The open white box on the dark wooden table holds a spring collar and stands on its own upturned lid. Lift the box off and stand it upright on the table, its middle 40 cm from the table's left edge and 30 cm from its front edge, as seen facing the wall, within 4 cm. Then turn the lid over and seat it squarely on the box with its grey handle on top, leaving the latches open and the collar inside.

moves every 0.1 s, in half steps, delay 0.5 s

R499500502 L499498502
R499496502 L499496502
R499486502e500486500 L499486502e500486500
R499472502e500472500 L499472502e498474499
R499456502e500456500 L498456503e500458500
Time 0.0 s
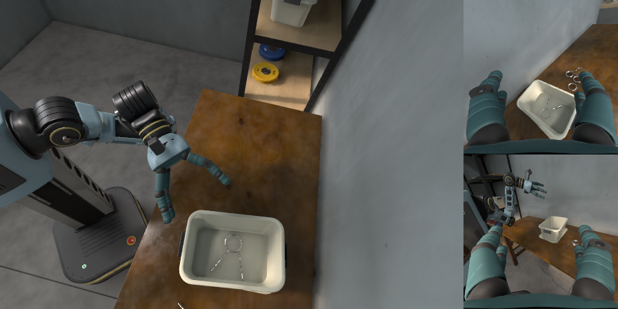C560 R371624239589509544544507410112t519434631i519566631m481566631r481434631e262658241 L492614293557538427418527450112t519566631i519434631m481434631r481566631e457664362

R498444503e501448496 L496442502e504444501
R496436502e501444496 L496436502e509438501
R497438500e501444496 L499438502e507438500
R499442502e500446497 L499442502e503444500
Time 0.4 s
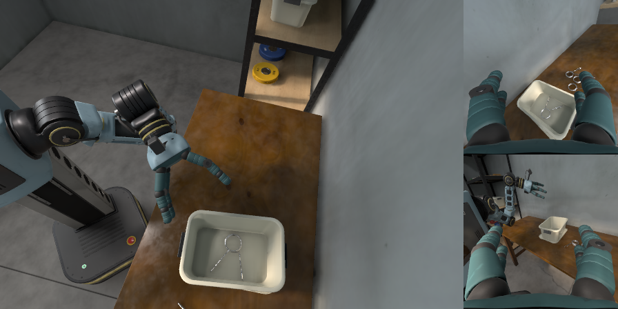C560 R371622238589509544544507410112t519434631i519566631m481566631r481434631e262657241 L492613293557538427418527450112t519566631i519434631m481434631r481566631e457663362

R499446502e500448500 L499446502e500446500
R499448502e500448500 L499446502e500448500
R499448502e500448500 L499448502e500448500
R499448502e500450500 L499448502e500450500
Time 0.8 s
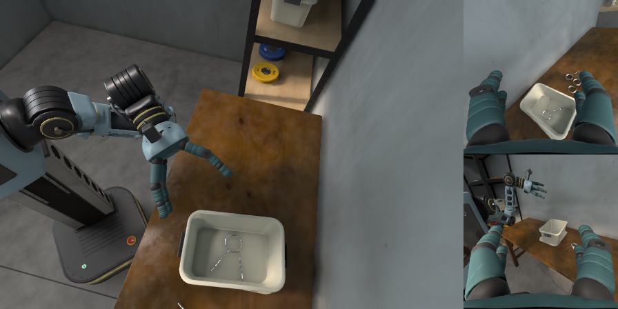C560 R371613239589509544544507410112t519434631i519566631m481566631r481434631e262649241 L492603293557538427418527450112t519566631i519434631m481434631r481566631e458654362

R499450502e500450500 L497450500e497452500
R497450500e500450503 L497450500e497452500
R497450500e500448503 L498448503e497450500
R496448502e499448502 L498446503e498448499
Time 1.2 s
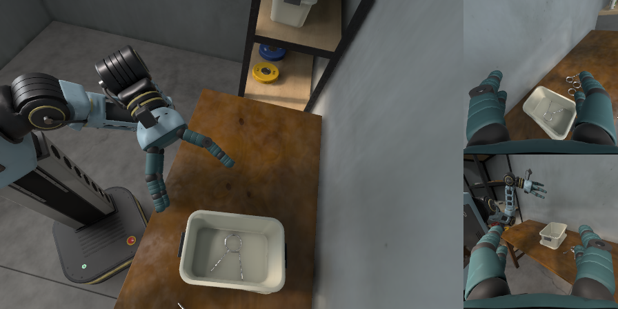C560 R371603239589509544544507410112t519434631i519566631m481566631r481434631e262639240 L492594293557538427418527450112t519566631i519434631m481434631r481566631e458645362

R498450503e500450503 L498450503e496452499
R498460503e500456507 L499462502e490462500
R499476502e499472504 L499476502e490478500
hold
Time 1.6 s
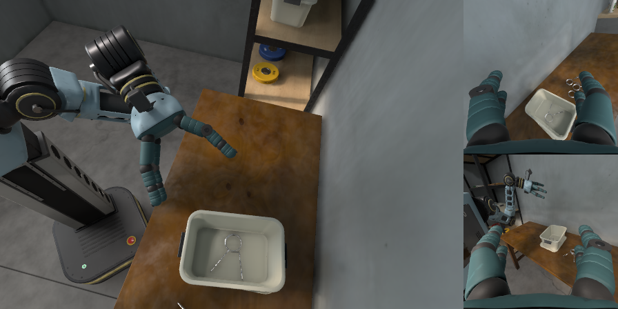C560 R371594238589509544544507410112t519434631i519566631m481566631r481434631e262630240 L492585293557538427418527450112t519566631i519434631m481434631r481566631e458636362

hold
hold
L510508485501498506500t500492500i500509500m500509500r500491500
L525520469501494513500t500488500i500512500m500512500r500488500
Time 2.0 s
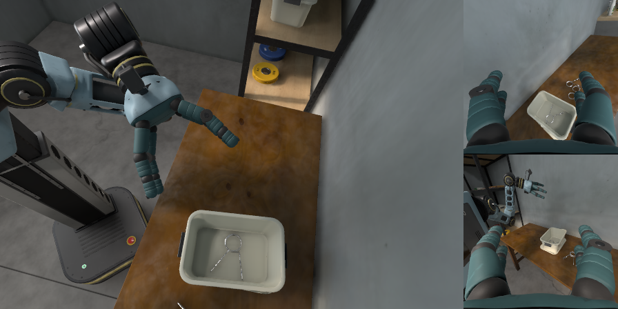C560 R371587239589509544544507410112t519434631i519566631m481566631r481434631e262622241 L492577293557538427418527450112t519566631i519434631m481434631r481566631e457628362

L543540447502488521500t500488500i500512500m500512500r500488500
L552558434502484528500t500489500i500511500m500511500r500489500
L552576427503482534500t500489500i500511500m500511500r500489500
L547590430504480535500t500489500i500511500m500511500r500489500
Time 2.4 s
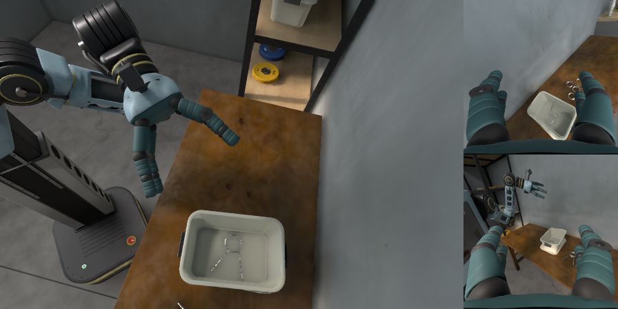C560 R371586238589509544544507410112t519434631i519566631m481566631r481434631e262620241 L492577293557538427418527450112t519566631i519434631m481434631r481566631e457627362

L535602441503478537500t500489500i500511500m500511500r500489500
L524612456502476536500t500490500i500511500m500511500r500489500e499510484
L511620471500476534500t500496500i500506500m500506500r500494500e484530488
L499624484500476532500t500487498i500520497m500520497r500480497e470542493
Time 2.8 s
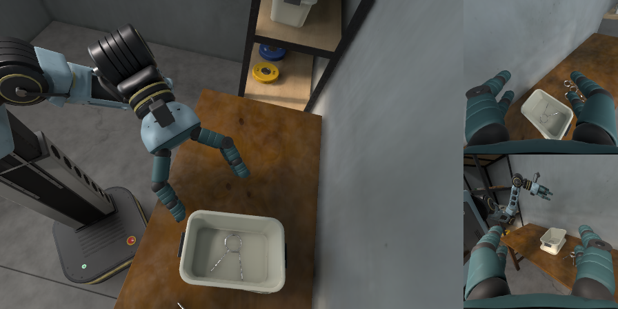C560 R371586238589509544544507410112t519434631i519566631m481566631r481434631e262620241 L499585283556546431418517445087t519551631i519448631m481448631r481552631e459623363

L490626500499476529500t500497499i500505499m500505499r500495499e458548504
L485624514499476526500t500487497i500519496m500519496r500481496e446550513
L480622528498478523500t500504501i500494501m500494501r500506501e437552523
L480620538498480520500t500505501e426548531
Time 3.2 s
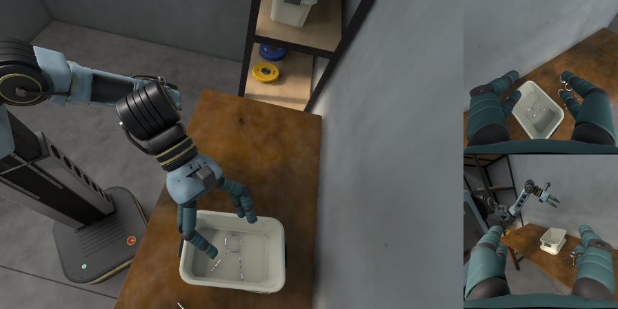C560 R371586238589509544544507410112t519434631i519566631m481566631r481434631e262620242 L506603273553559439424501435062t519538631i519460631m481460631r481540631e461621362

L482618549497480518500e419544538
L485614558494480515500e411538542
L493610569492480514500e407530544
L501606574492480511500
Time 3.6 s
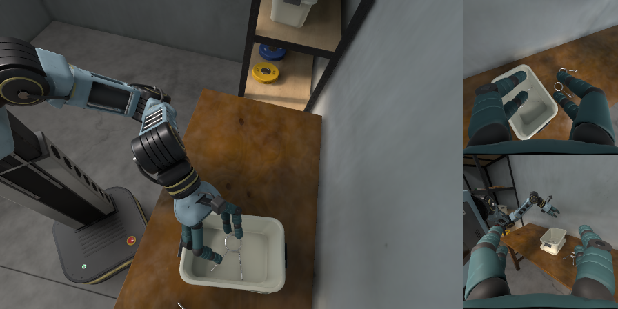C560 R371586238589509544544507410112t519434631i519566631m481566631r481434631e262620241 L505625273550568446435488425039t519529630i519474630m481474630r481526630e455629362

L515598582490482507500
L526590587488482506500
L540576588488484503500
L548562581486486502500
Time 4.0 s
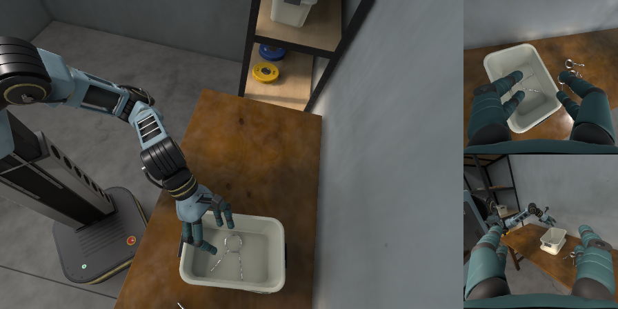C560 R371586238589509544544507410112t519434631i519566631m481566631r481434631e262620241 L502646282549571450446479418055t519536631i519465631m481465631r481535631e441637368

L545542564490488500500
L536526546493492500500
L520512527
L511504513498498499500
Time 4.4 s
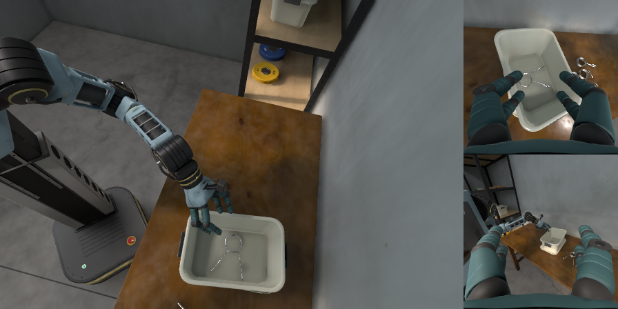C560 R371586238589509544544507410112t519434631i519566631m481566631r481434631e262620241 L505663295550571450457471415055t519536631i519465631m481465631r481535631e426640375

L502500504
hold
hold
hold
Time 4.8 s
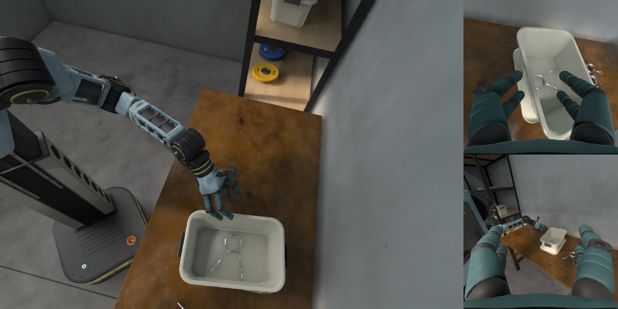C560 R371586239589509544544507410112t519434631i519566631m481566631r481434631e262620241 L512670306553568449462465414055t519536631i519465631m481465631r481535631e421639379

hold
L497498500
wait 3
L504518498t500495500i500505500m500505500r500495500
L511540495
L516556492t500495500i500505500m500505500r500495500
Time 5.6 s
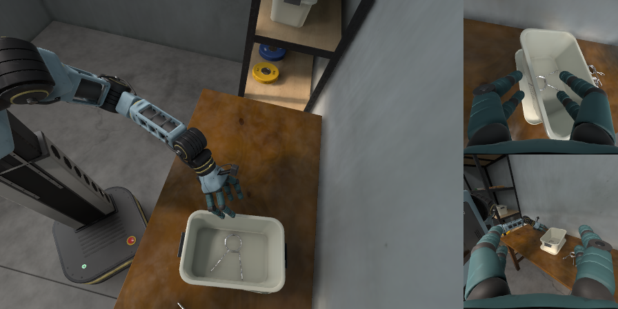C560 R371586238589509544544507410112t519434631i519566631m481566631r481434631e262620241 L513670306553567449462465414055t519536631i519465631m481465631r481535631e421638379

L517562490t500495500i500505500m500505500r500495500e509516474
L515562486t500495500i500505500m500505500r500495500
L512562484t500495500i500505500m500505500r500495500
L509554484t500495500i500506500m500506500r500494500
L504546483t500495500i500506500m500506500r500494500
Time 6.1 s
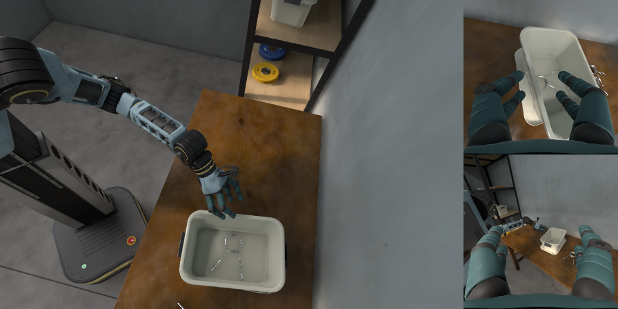C560 R371586239589509544544507410112t519434631i519566631m481566631r481434631e262620241 L514673306553567449462465414049t519533631i519467631m481467631r481533631e422639378

L501528488t500495500i500506500m500506500r500494500
Lt500495500i500506500m500506500r500494500
Lt500495500i500506500m500506500r500494500
Lt500495500i500506500m500506500r500494500
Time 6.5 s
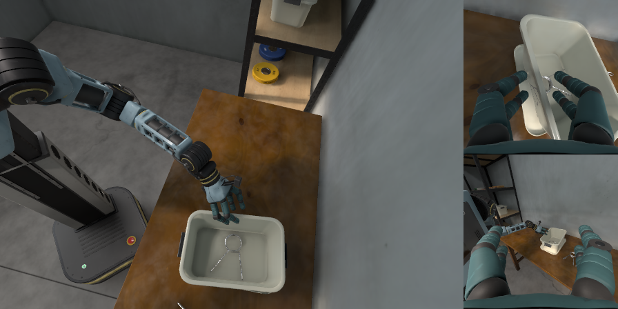C560 R371586238589509544544507410112t519434631i519566631m481566631r481434631e262620241 L517684304553567449462465414039t519527631i519472631m481472631r481528631e424641374

Lt500495500i500506500m500506500r500494500
Lt500495500i500506500m500506500r500494500
Lt500495500i500506500m500506500r500494500
Lt500495500i500506500m500506500r500494500
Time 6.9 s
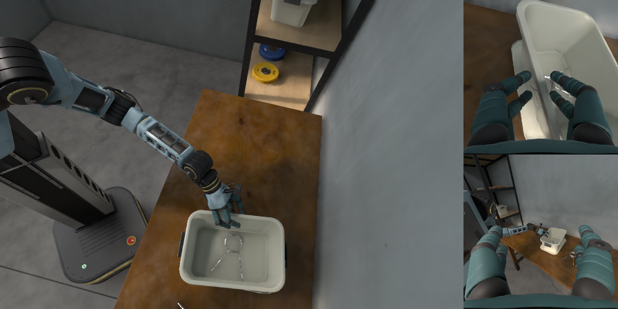C560 R371586238589509544544507410112t519434631i519566631m481566631r481434631e262620241 L518690301553567449462465414026t519521631i519479631m481479631r481521631e425643371

Lt500495500i500506500m500506500r500494500
Lt500495500i500501500m500506500r500494500
Lt500495500i500500499m500506500r500499500
Lt500495500m500501499r500499499
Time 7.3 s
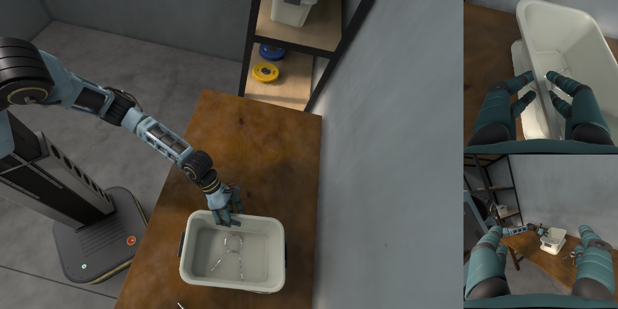C560 R371586238589509544544507410112t519434631i519566631m481566631r481434631e262620241 L518690301553567449462465414014t519515631i519485631m481485631r481515631e425643371

L499500502t500491496i500518492m500516492r500483492
L499498502t500483490i500531483m500529481r500469481
L499488502t500476483i500539472m500539470r500461470
L499474502t500477484i500537474m500537472r500462471
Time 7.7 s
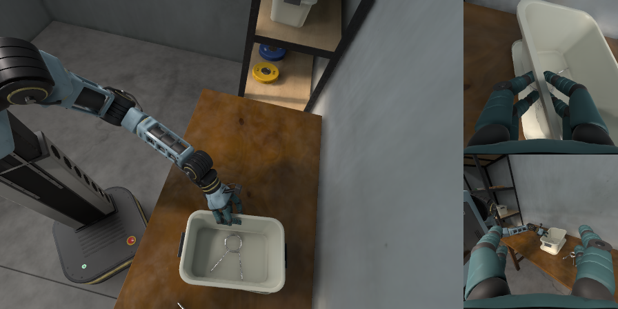C560 R371586239589509544544507410112t519434631i519566631m481566631r481434631e262620241 L518690301553567449462465414004t519509631i519489632m481491632r481510632e425643371

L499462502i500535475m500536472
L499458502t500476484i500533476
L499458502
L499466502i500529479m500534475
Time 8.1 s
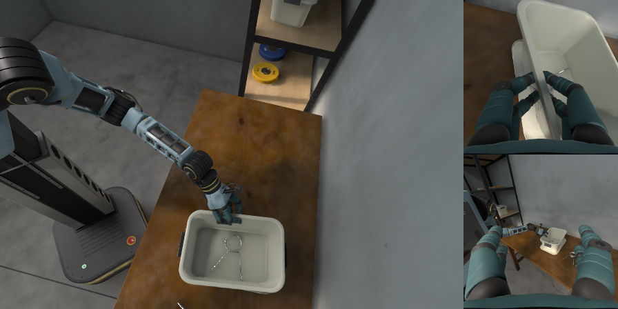C560 R371586238589509544544507410112t519434631i519566631m481566631r481434631e262620241 L518690301553568449463465414000t519506631i519492630m481494631r481508631e425643371

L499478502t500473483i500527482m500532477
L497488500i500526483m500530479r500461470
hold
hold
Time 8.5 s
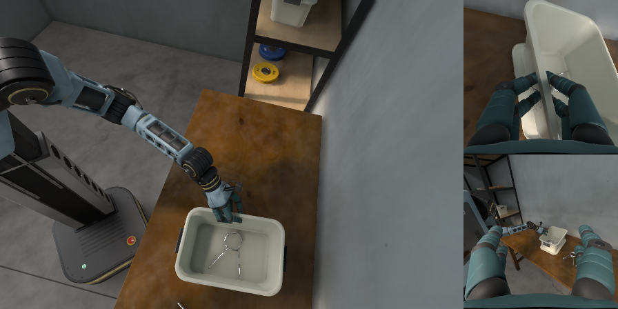C560 R371586239589509544544507410112t519434631i519566631m481566631r481434631e262620241 L518685301553568450463466414000t518509631i519497629m481496629r481508632e425642372

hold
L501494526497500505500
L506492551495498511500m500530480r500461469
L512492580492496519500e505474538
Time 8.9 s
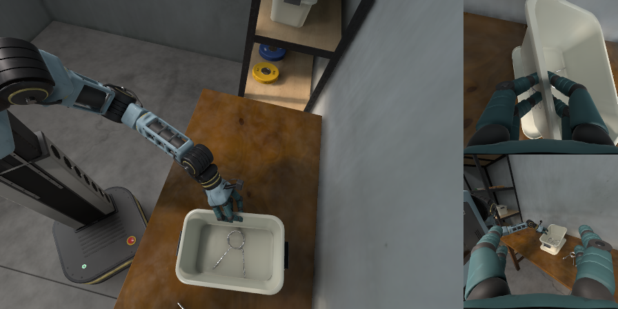C560 R371586238589509544544507410112t519434631i519566631m481566631r481434631e262620241 L518682301553568449462466414000t518510631i519498628m481497628r481508632e425641373

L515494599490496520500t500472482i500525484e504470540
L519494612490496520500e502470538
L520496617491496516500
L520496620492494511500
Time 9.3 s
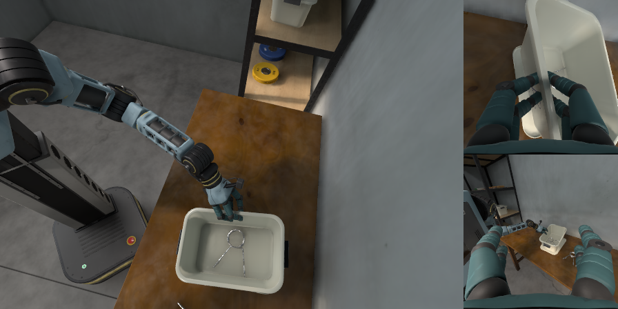C560 R371586238589509544544507410112t519434631i519566631m481566631r481434631e262620241 L518681303552569449463465414000t518510631i519498628m481497628r481508632e425641373

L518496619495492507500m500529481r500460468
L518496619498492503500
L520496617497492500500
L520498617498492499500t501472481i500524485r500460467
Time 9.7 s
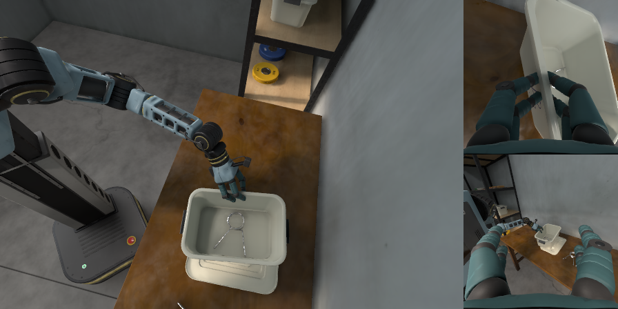C560 R371586239589509544544507410112t519434631i519566631m481566631r481434631e262620241 L520681320545572447470457415000t518510631i519498628m481497629r481508632e426636380

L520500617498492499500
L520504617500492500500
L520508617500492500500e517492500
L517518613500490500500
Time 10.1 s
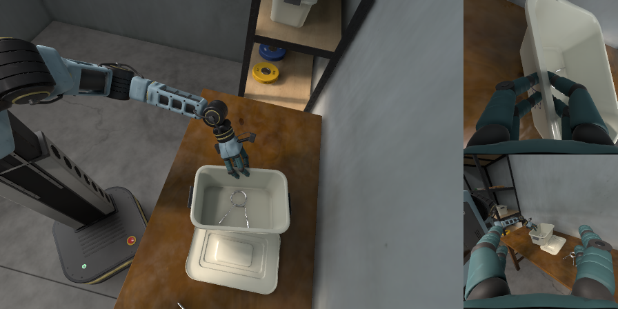C560 R371586239589509544544507410112t519434631i519566631m481566631r481434631e262620241 L524681341544573447475454415000t518510631i519498628m481496629r481508632e425632385

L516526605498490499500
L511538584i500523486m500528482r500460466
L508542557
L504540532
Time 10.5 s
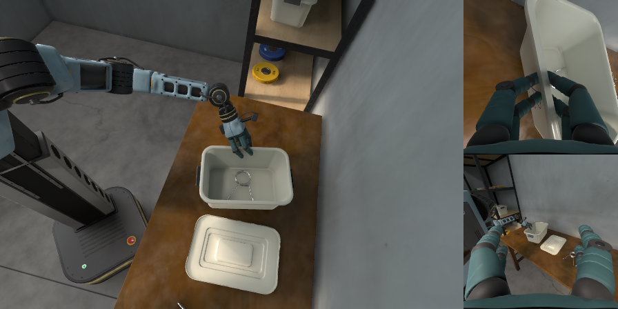C560 R371586239589509544544507410112t519434631i519566631m481566631r481434631e262620241 L528682361546573449478454414000t519510631i519498628m481496629r481508632e426629387

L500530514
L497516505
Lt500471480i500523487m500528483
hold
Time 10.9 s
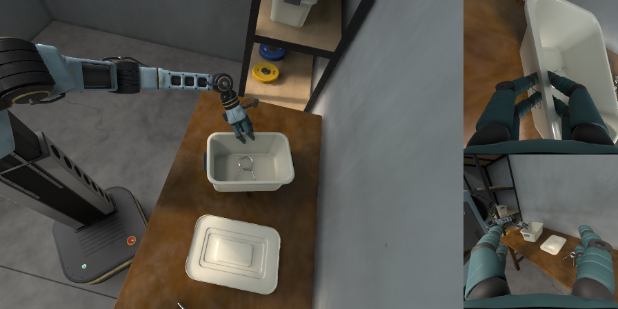C560 R371586239589509544544507410112t519434631i519566631m481566631r481434631e262620241 L531687378549572451482453413000t519509631i519497628m481496629r481508632e431628386

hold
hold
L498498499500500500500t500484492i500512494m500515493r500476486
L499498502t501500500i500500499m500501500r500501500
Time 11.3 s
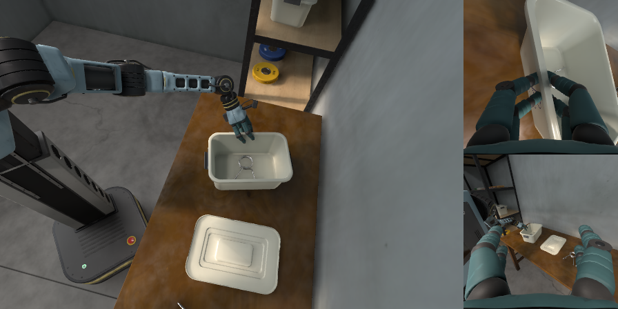C560 R371586239589509544544507410112t519434631i519566631m481566631r481434631e262620241 L531692381549572451482454413000t519509631i519497628m481496629r481508632e435628384

L498498503t500502500i500498500m500498500r500502500
L497498505t500504499i500496500m500496500r500504499
L498496506t500509499i500488501m500488501r500511498
L497496508t500515499i500479502m500479502r500516498
L497492508t500512500i500483502m500482502r500513499
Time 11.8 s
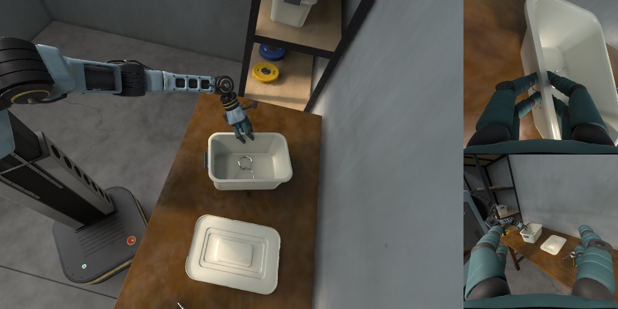C560 R371586239589509544544507410112t519434631i519566631m481566631r481434631e262620241 L531692381549573452483454413000t519510631i519497628m481496629r481509632e435628384

L497488508t500505500m500489501r500506500
L497472505r500501500
L498454503r500499500
L499422502
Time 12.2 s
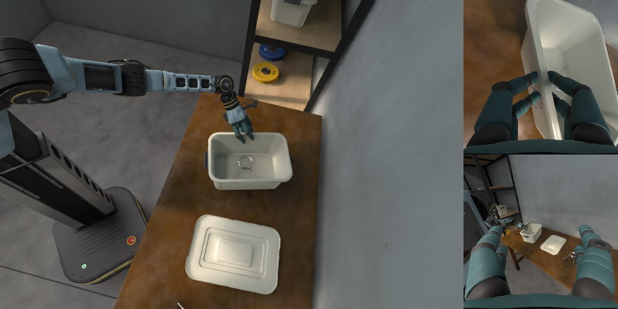C560 R371586239589509544544507410112t519434631i519566631m481566631r481434631e262620241 L531692382549572452483454413011t519517631i519490629m481490629r481516632e436628384

L499396494497498498500e472482532
L506388467481496492500
L512396435463492483500
L521416409447488474500
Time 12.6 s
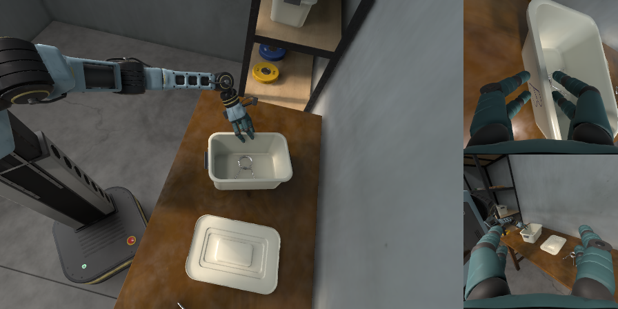C560 R371586239589509544544507410112t519434631i519566631m481566631r481434631e262620241 L531689383549573452483454413033t519525631i519476631m481476631r481525631e435627385

L526434395436484469500
L529448390433480467500
L531458392432476468500
L531464394432472471500
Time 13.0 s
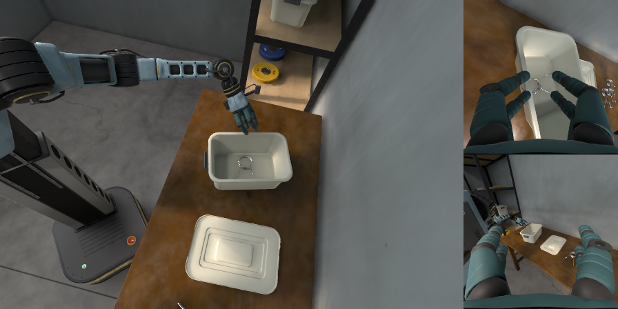C560 R371586239589509544544507410112t519434631i519566631m481566631r481434631e262620241 L532673380552569449483450415033t519525631i519476631m481476631r481525631e431625389

L533470398433470474500
L534478401435466478500
L534484404436462483500e495552356
L532492407437458492500
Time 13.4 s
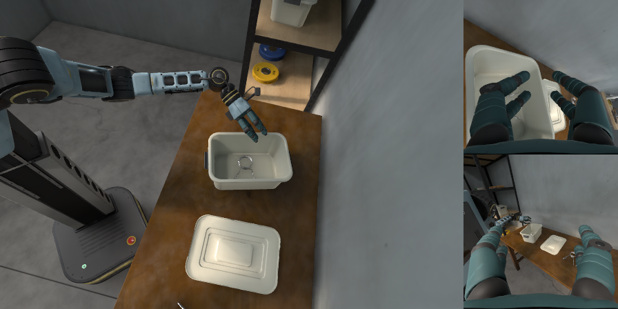C560 R371586239589509544544507410112t519434631i519566631m481566631r481434631e262620241 L537661363567537436480426436033t519525631i519476631m481476631r481525631e426634383

L531500409439456503500
L526514408442454515500
L520526406445456525500
L509540405454462536500
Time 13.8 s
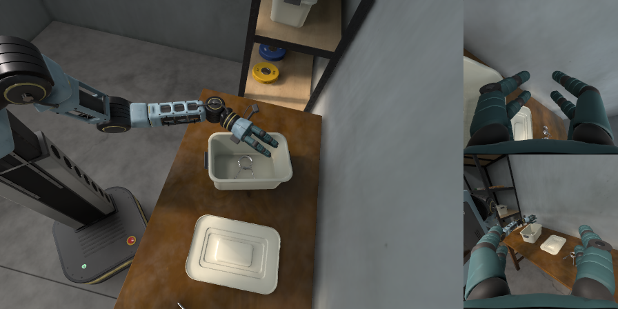C560 R371586239589509544544507410112t519434631i519566631m481566631r481434631e262620241 L544655345582501442476410464033t519525631i519476631m481476631r481525631e424645365

L501548405461468544500
L490550411469476547500e507502591
L473558417478482548500e527496630
L458578421486490554500
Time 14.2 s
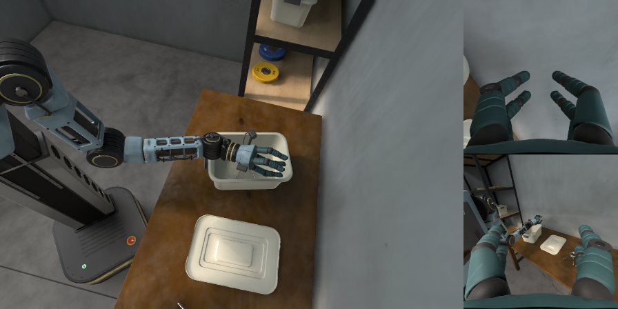C560 R371586238589509544544507410112t519434631i519566631m481566631r481434631e262620241 L550656330594487468484401493033t519525631i519476631m481476631r481525631e423651340

L443590418493498561500
L431592411497504566500
L414590411504510570500
L398586420509514570500e513496502
